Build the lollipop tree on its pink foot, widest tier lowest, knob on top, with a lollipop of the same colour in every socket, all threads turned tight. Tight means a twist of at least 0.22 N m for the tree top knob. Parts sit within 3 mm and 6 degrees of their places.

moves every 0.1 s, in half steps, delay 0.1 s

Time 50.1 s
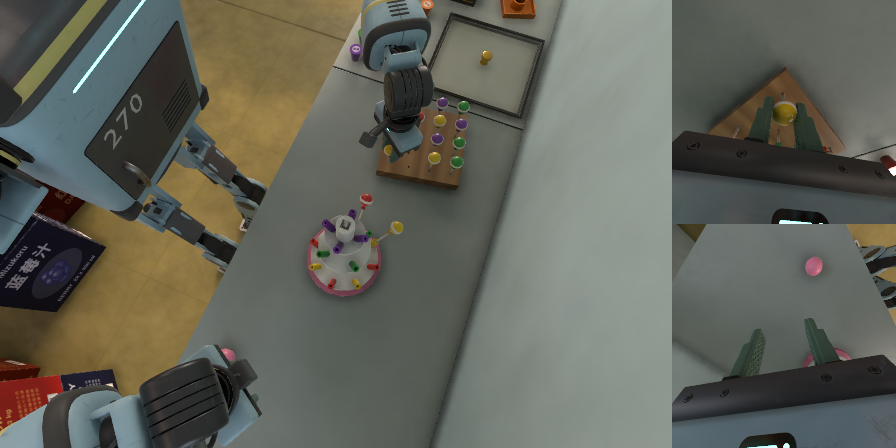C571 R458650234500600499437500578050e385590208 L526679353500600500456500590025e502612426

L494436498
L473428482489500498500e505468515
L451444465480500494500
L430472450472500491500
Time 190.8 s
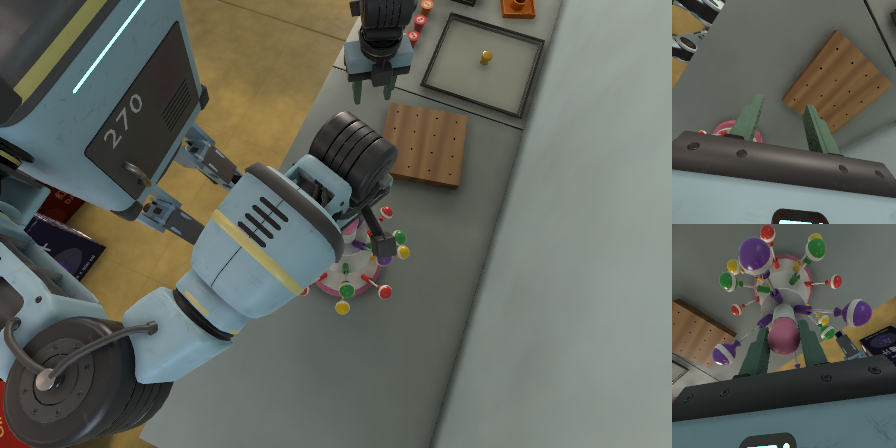C571 R499634296499600500408500461034e443581242 L513648367500600500598500518050e500588443

R500502500500614500500
R502502501500614500500
R502502501500612500500e499490502
R502502501498612499500
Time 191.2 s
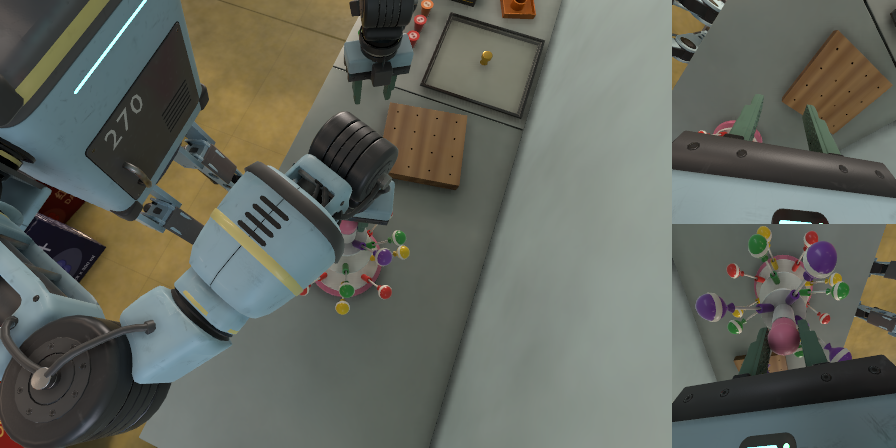C571 R499634296499600500406499533034e443579242 L513648367500600500598500518050e500588443

R502502501498614499500
R502502501498614499500e499490502
R502502501499614497500
R503502499498614499500
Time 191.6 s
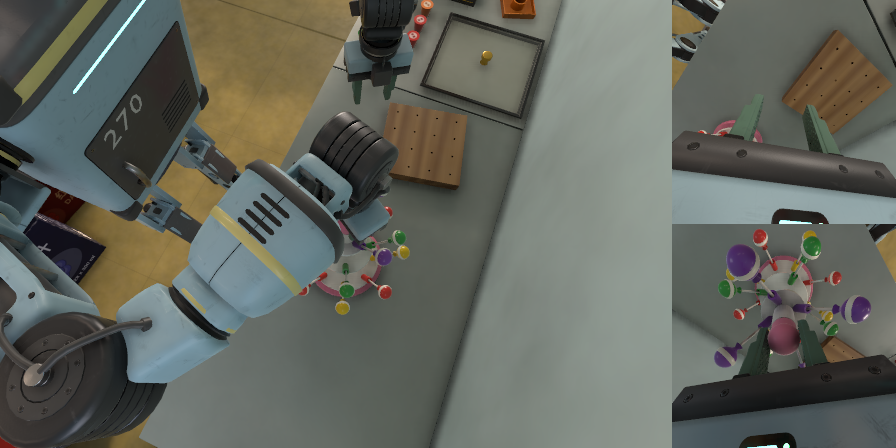C571 R499634296500600501471499596034e443577242 L513647367500600500598500518050e500588443

R503502499498614499500e499488502
R503502499498614499500
R503502499498614499500
R501502498498612499500e499488502
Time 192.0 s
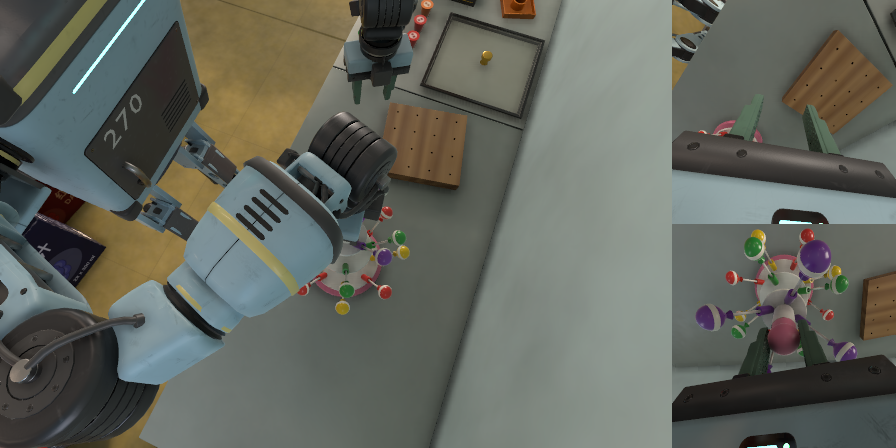C571 R499634296500600501542500591034e443576242 L513648367500600500598500518050e500588443

R501502498498612499500
R501502498500614500500
R501502498500614500500e499486504
R501502498500614500500
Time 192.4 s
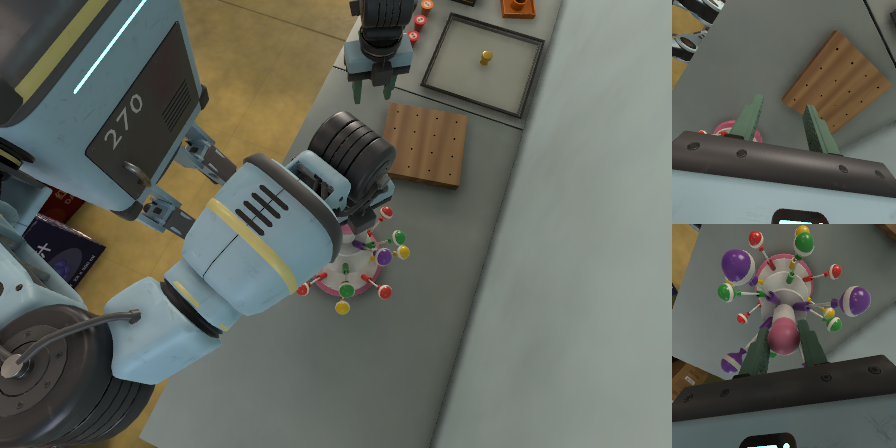C571 R499634296500600501595500530034e442573243 L513648367500600500598500518050e500588443

R501502498500610500500
R501502498500590500500e499486504
R501502498498566499500
R501502498498536499500
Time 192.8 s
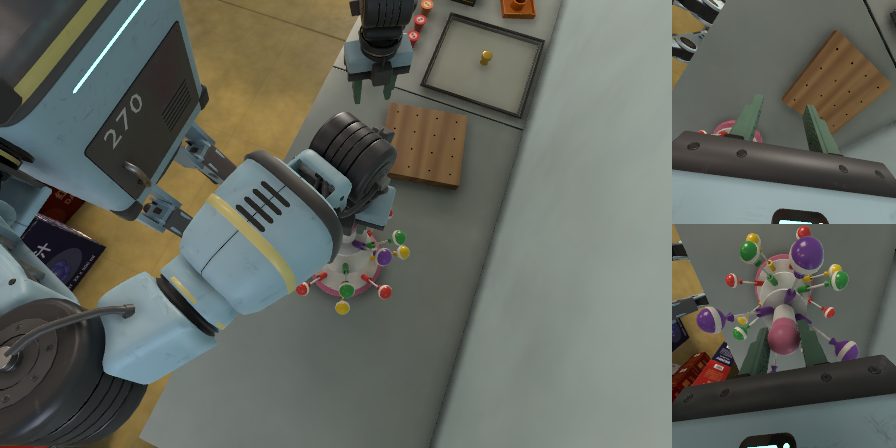C571 R499634296500600500590500455034e442570243 L513648367500600500598500518050e500588443

R501502498500512500500
hold
hold
R500500500500500500500
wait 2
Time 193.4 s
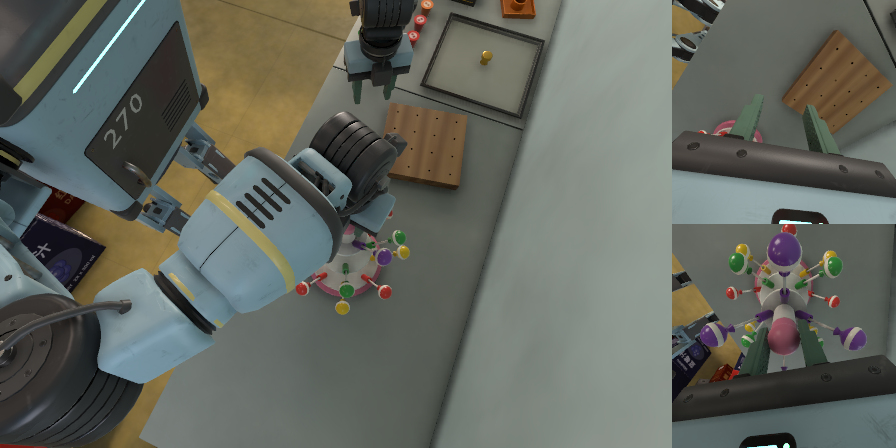C571 R499634296500600500587500450034e442570243 L513648367500600500598500518050e500588443

hold
R500500500500476500510
R501500498500450500508
R501502498500422500500
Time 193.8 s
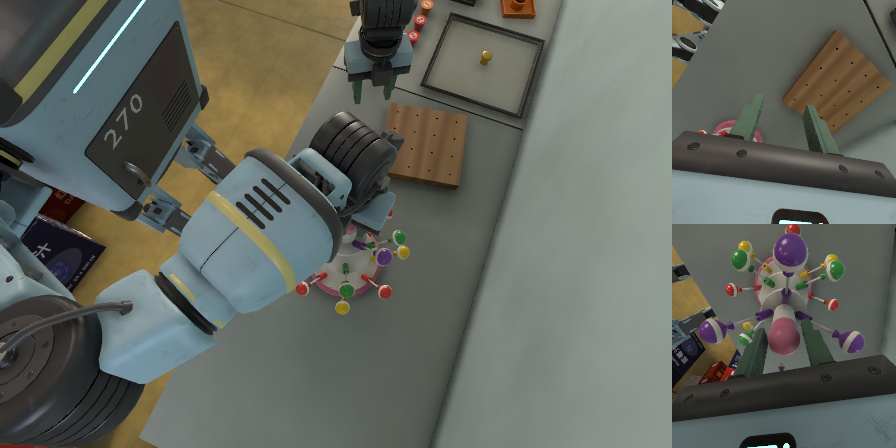C571 R499634295500600500596500472042e442571243 L513648367500600500598500518050e500588443

R500502500500402500500e501510498
R500500500500392500500
R500500500500390500500
R500502500500388500500e504510501
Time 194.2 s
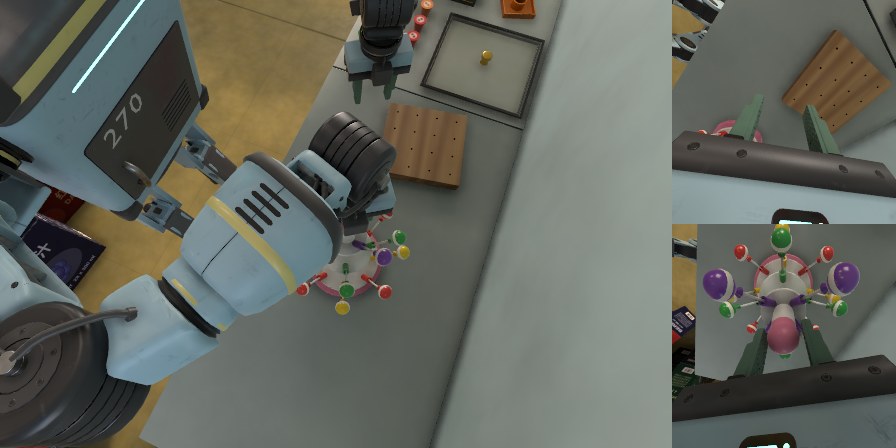C571 R499634295500600500592500540042e442574242 L513648367500600500598500518050e499588443

R502500501500390500500
R501498503500390500500
R499500502500390500500
R498502499500388500500e501508498
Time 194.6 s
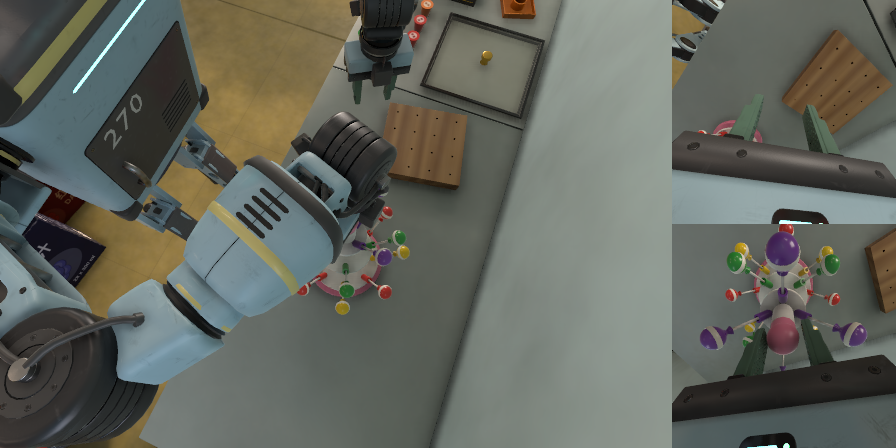C571 R499634296500600501524499597042e443576242 L513648367500600500598500518050e500588443

R501502498500390500500
R500500500500390500500
R500500500499388502500e502508501
R500500500499388502500
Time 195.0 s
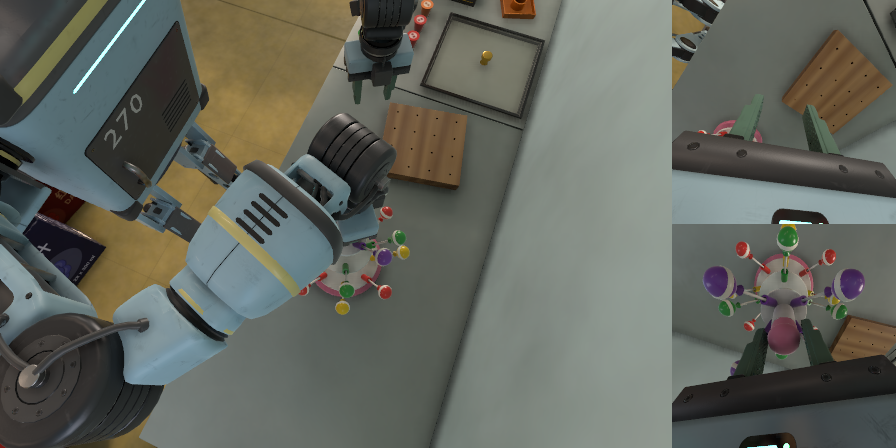C571 R499634296500600501454499589042e443578242 L513648367500600500598500518050e500588443

R500500500500390500500
R500502500500390500500e501506498
R500500500500390500500
R499500502500390500500
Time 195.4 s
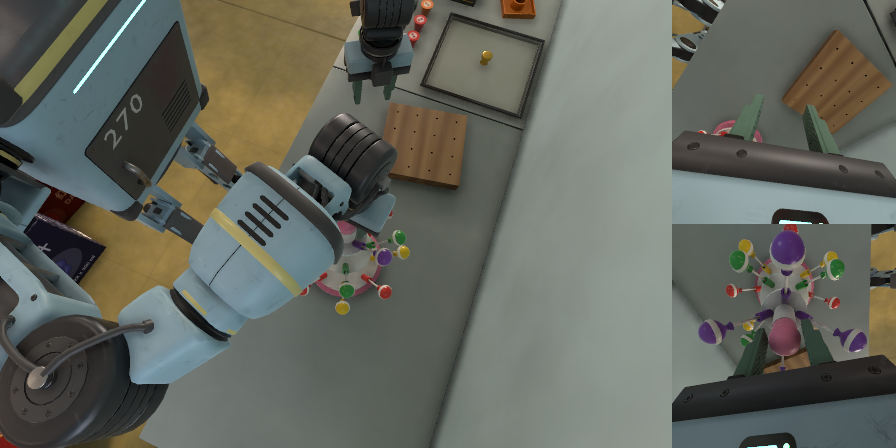C571 R499634296500600501402500518042e443580242 L513648367500600500598500518050e500588443

R500500500500390500500e500506500
R500500500500390500500
R500498500500392500500
R500502500499412502500e502504501
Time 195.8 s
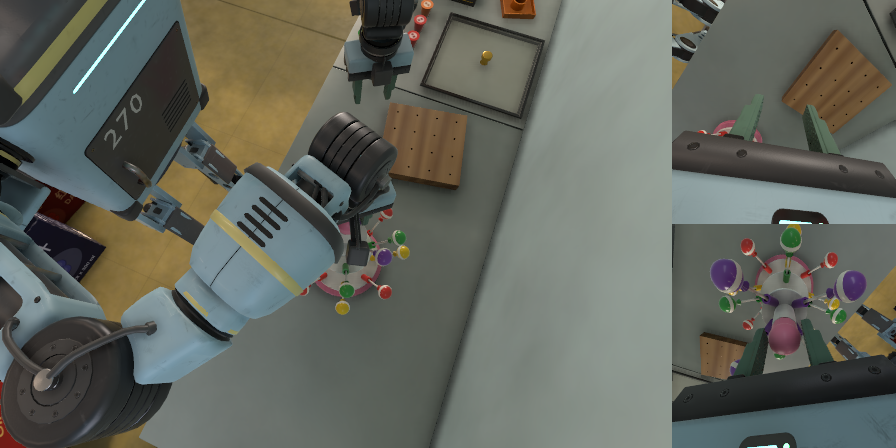C571 R499634296500600500418500443042e443581242 L513648367500600500598500518050e500588443

R500502500500440500488
R500500500500488500500
R500500500500534500500
R500500500500574500500e499492502
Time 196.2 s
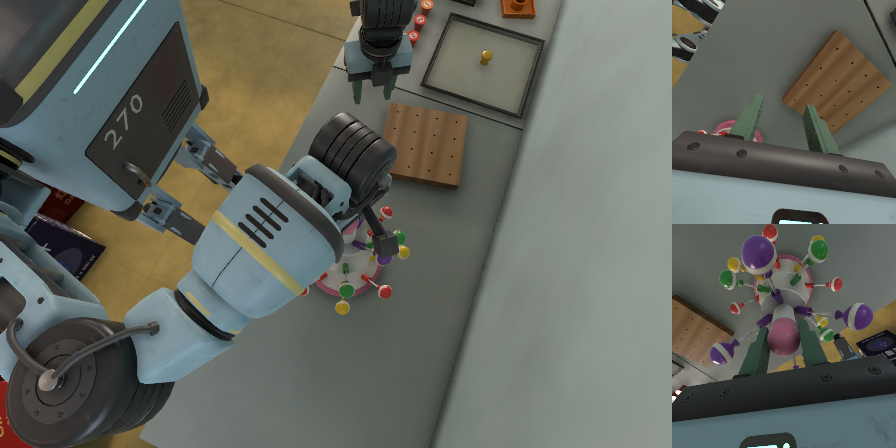C571 R499635296499600500421500439034e443582242 L513648367500600500598500518050e500588443

R500500500500600500495
R500500500500610500500
R502500501500610500500e500492500
R502500501500610500500
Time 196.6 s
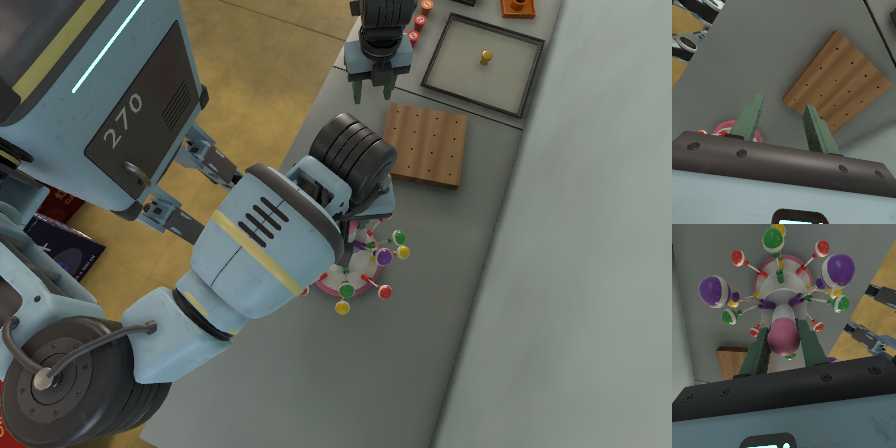C571 R499635296499600501402499520034e443580242 L513648367500600500598500518050e500588443

R502500501498612499500
R502500501498612499500e497490501
R502500501498610499500
R502500501499610497500
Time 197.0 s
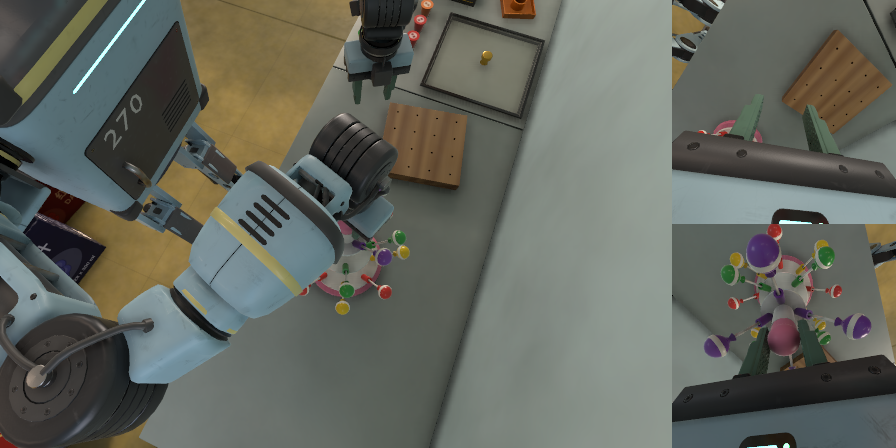C571 R499635296499600501448499585034e443578242 L513647367500600500598500518050e499588443

R502500501499612497500e498488499
R503500499498610499500
R501500498500610500500
R501500498500612500500e497488501
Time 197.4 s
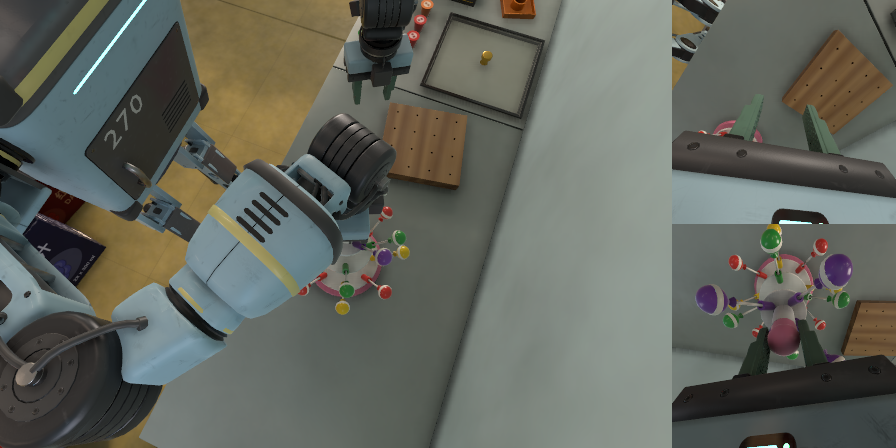C571 R499635296500600501516499599034e443577242 L513648367500600500598500518050e500588443

R503500499498612499500
R502500501498610499500
R500500500500610500500e499486504
R500500500500612500500
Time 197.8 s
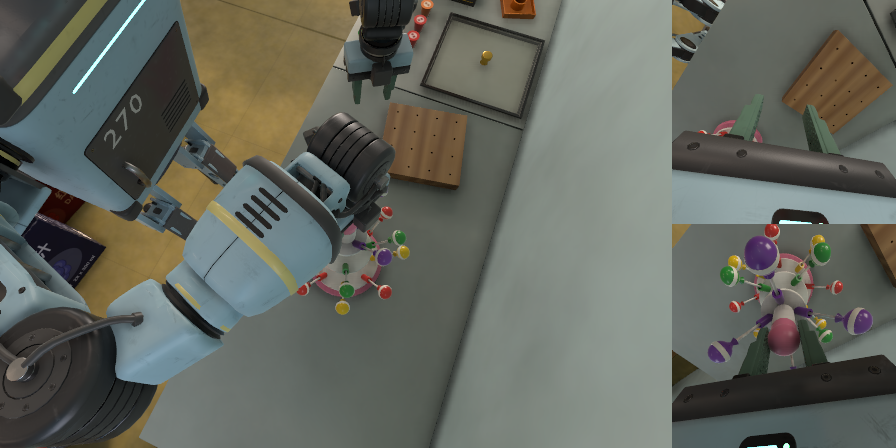C571 R499635296500600500588500547034e442574242 L513648367500600500598500518050e500588443

R500500500500612500500
R501500498500610500500e501488506
R500500500500606500500
R500500500500588500500
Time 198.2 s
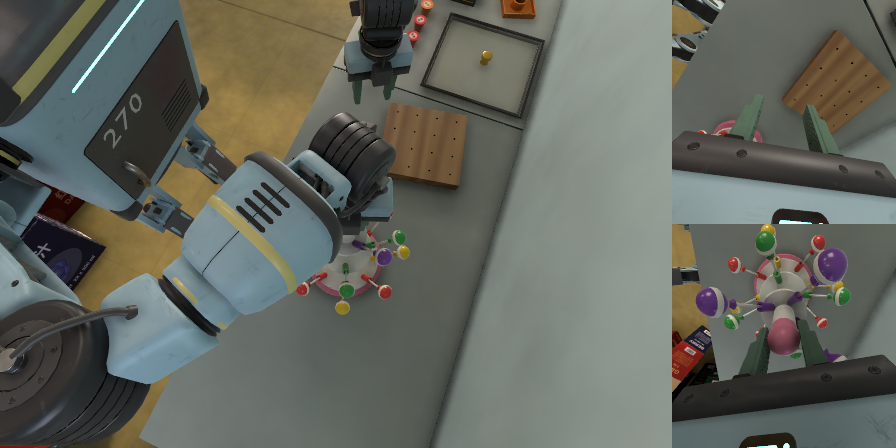C571 R499635296500600500598500479034e442572243 L513648367500600500598500518050e499588443

R500500500500564500500
R500500500500536500500
hold
hold
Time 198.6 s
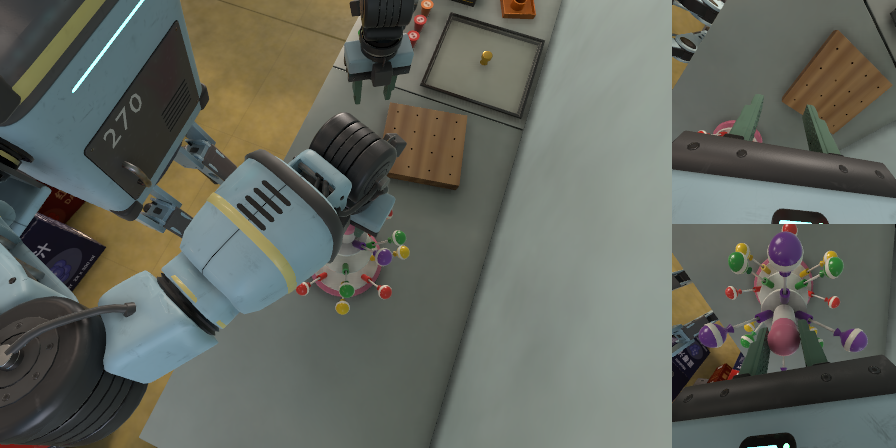C571 R499635296500600500587500450034e442571243 L513648367500600500598500518050e499588443

hold
R500500500500480500510e502496501
R500500500500456500508
R500500500500430500500
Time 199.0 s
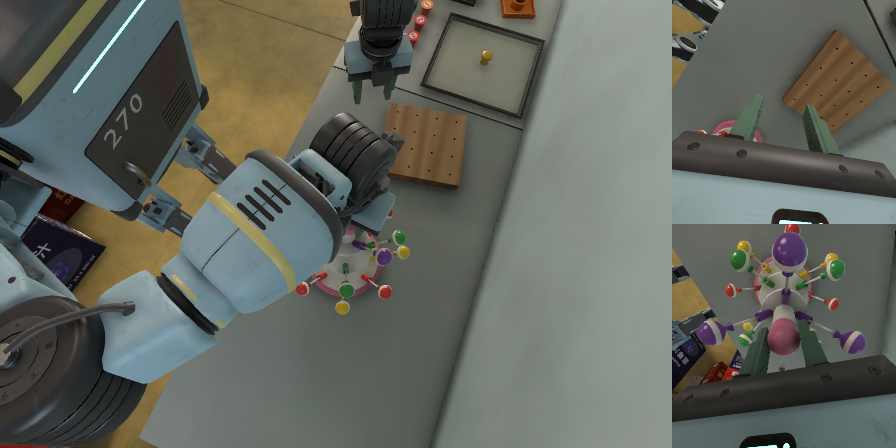C571 R499635296500600500595500470034e442571243 L513648367500600500598500518050e500588443

R500500500500412500500
R500500500500404500500e502506501
R500500500499402502500
R500500500499402502500
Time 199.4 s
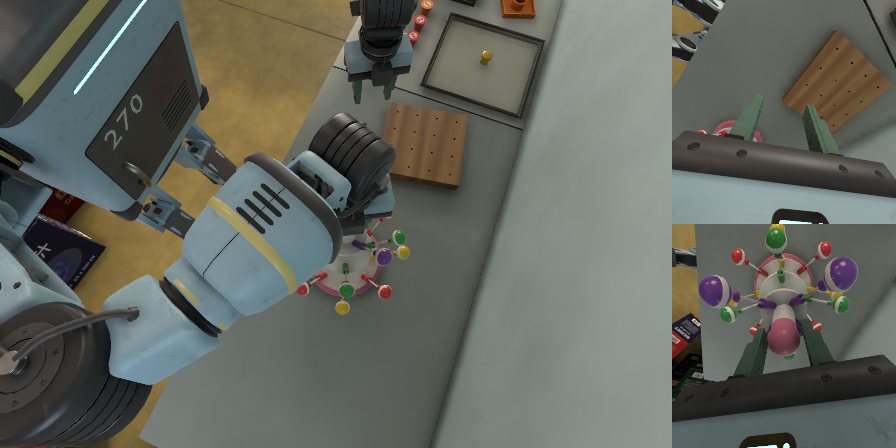C571 R499634296500600500592500539042e442573243 L513647367500600500598500518050e499588443

R500502500501406503500
R501500498502422501500
R500500500500444500500e498500499
R500500500500470500500
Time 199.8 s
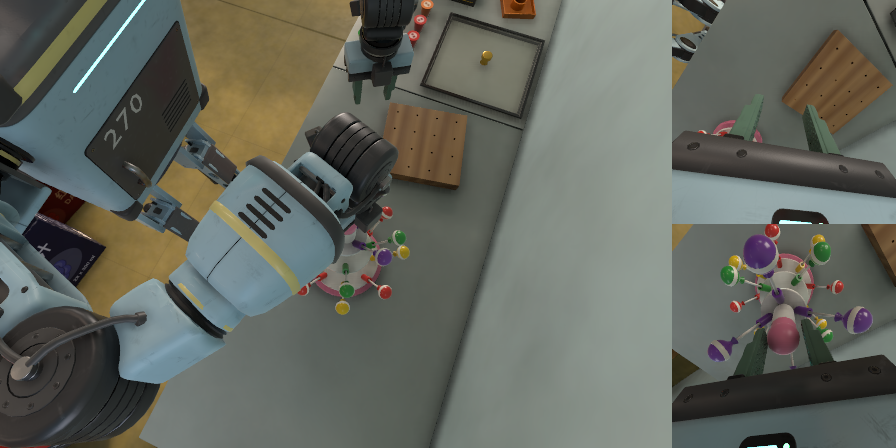C571 R499635295500600500561500579042e443575242 L513648367500600500598500518050e500588443

hold
R500502500500498500500
R500502500500500500488
hold
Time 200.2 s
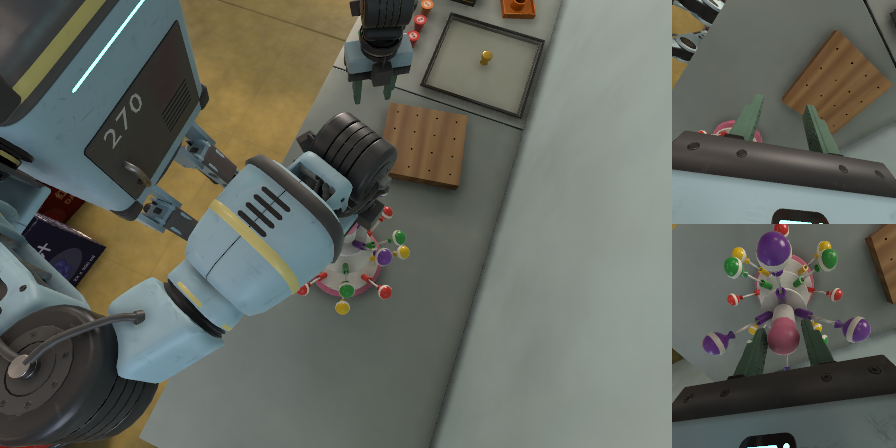C571 R499635296500600500560500580039e443575242 L513648367500600500598500518050e499588443

hold
hold
R499500502500504500490
R499500502500522500500
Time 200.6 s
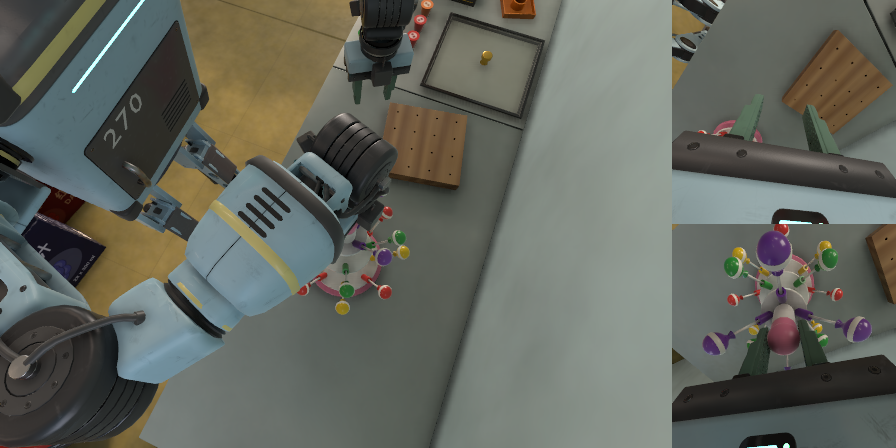C571 R499635295500600500561500579034e443575242 L513648367500600500598500518050e499588443

R499500502500540500500
R499500502500546500500
R499500502500542500500
R499500502500534500500
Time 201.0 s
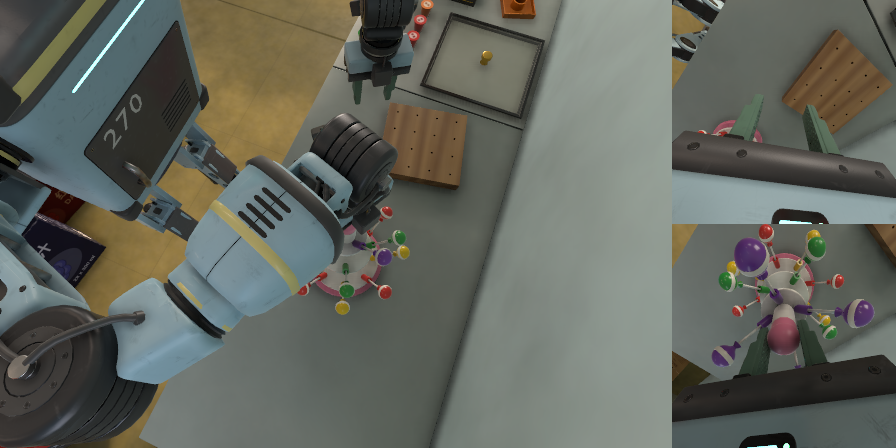C571 R499635295500600500583500555034e443575243 L513648367500600500598500518050e499588443

R499500502500528500500
R499500502500528500500
R501500503500528500500e499490502
R501500503500526500500
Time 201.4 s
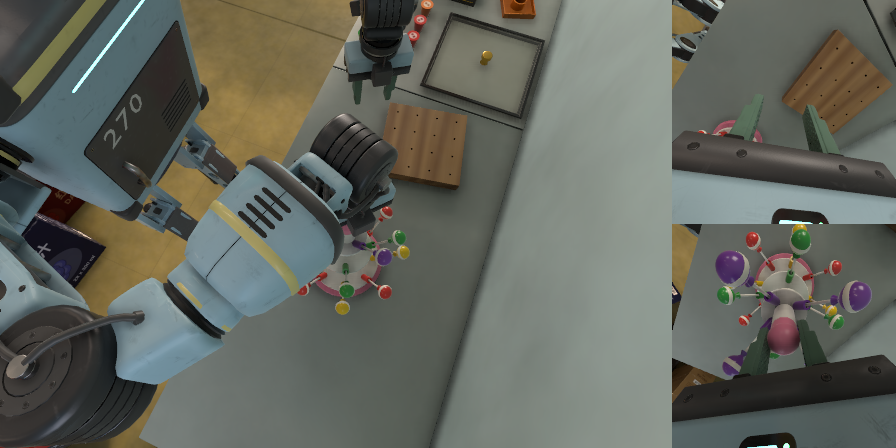C571 R499635295499600500592500540034e442574243 L513648367500600500598500518050e499588443

R501500503498526499500
R502498501498526499500
R501498503500528500500
R501498503501528498500
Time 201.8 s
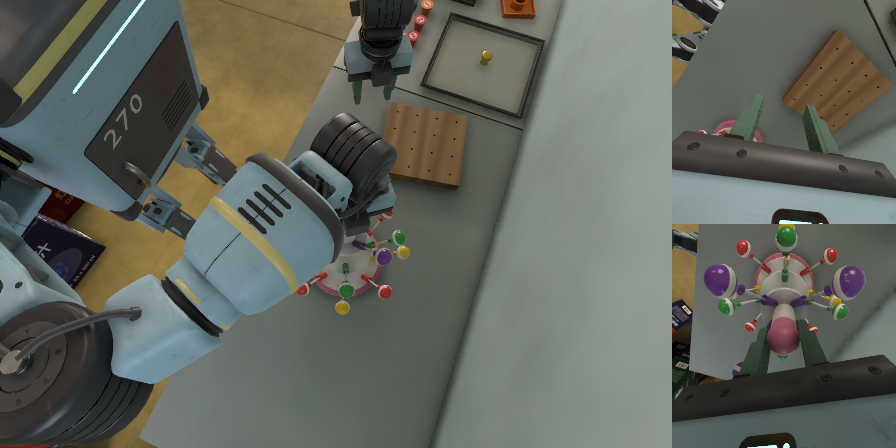C571 R499635295500600500598501518034e443573243 L513648367500600500598500518050e500588443

R501498503501526498500
R501498503501526498500
R502498501501528498500
R502498501500528500500
